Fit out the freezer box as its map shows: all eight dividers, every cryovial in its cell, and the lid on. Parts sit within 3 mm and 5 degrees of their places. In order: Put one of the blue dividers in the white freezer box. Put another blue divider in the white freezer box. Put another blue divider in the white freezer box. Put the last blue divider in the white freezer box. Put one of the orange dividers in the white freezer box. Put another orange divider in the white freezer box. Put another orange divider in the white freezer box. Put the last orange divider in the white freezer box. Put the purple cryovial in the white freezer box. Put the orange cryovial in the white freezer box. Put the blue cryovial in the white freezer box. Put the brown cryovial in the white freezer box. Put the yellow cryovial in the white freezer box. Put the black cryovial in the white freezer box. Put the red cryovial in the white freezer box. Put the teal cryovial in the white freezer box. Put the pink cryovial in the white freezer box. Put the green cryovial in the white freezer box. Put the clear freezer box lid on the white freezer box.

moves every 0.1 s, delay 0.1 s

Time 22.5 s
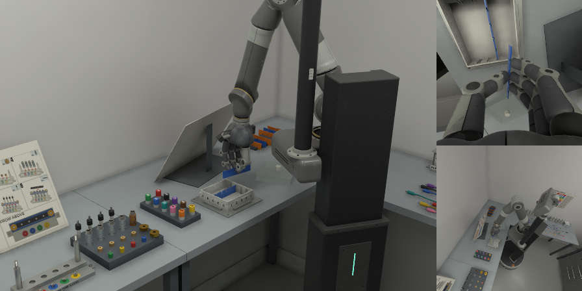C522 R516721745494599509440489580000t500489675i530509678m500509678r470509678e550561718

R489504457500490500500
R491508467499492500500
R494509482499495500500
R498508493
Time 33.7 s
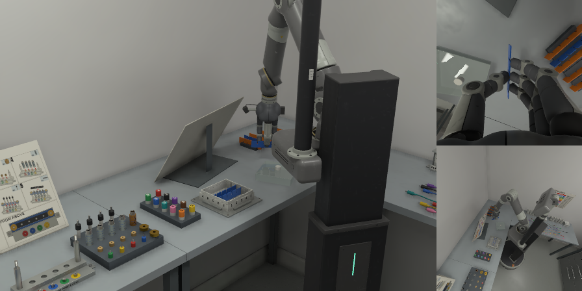C522 R548721812500599511502489599000t500489675i530509678m500509677r470510677e559569752

R475500453499486500500
R475500453499487499500
R474500454499487500500
R473500454499486500500
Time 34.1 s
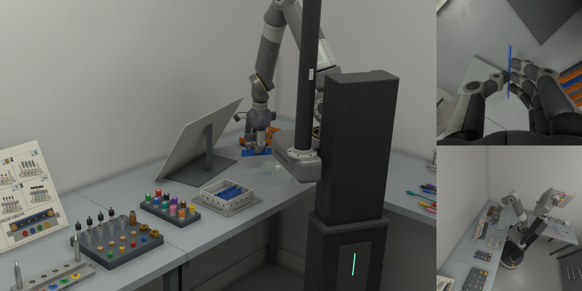C522 R536721790498599511481489598000t500489675i530509678m500509677r470510677e556565741

R473500454499486500500
R472500454499486500500
R472500454499486500500
R472500454499486500500
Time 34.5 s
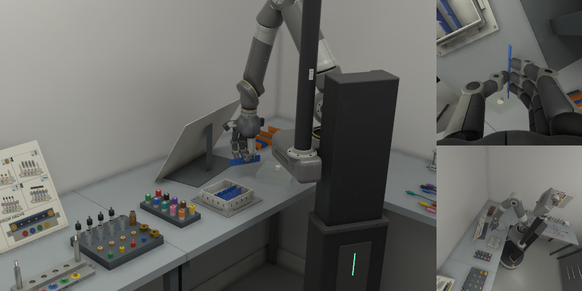C522 R524721770496599510460490591000t500489675i530509678m500509677r470510677e553563731

R472500455500486500500
R472500455500486500500
R472500455499486500500i500491495
R474503459499487500500
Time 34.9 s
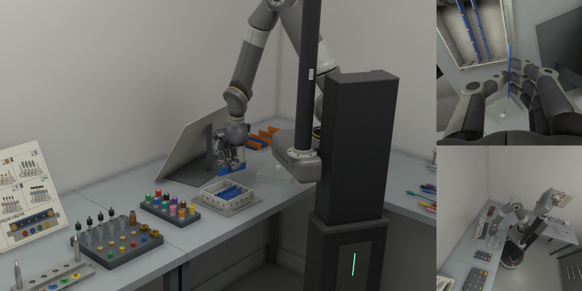C522 R511721749495599509441490580000t500489675i530509678m500509677r470510677e548562719

R478506465499489500500
R485509477499493500500
R493510489499497501500
R498507497499499501500
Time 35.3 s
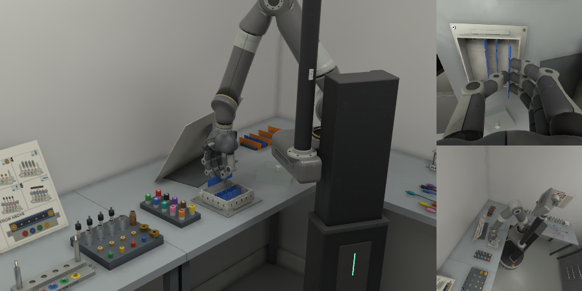C522 R501724734494600507429491569000t500489675i530509677m500509677r470510678e543565713

R500504500
hold
hold
hold
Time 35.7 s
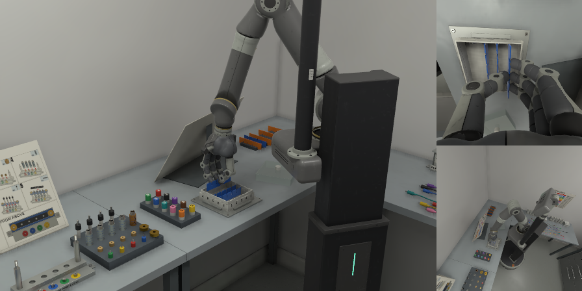C522 R501726733493600506428491569000t500489675i530509677m500509677r470510678e541566714

R500501500
R501503500501500500500
R501505500
R501505500501501501500
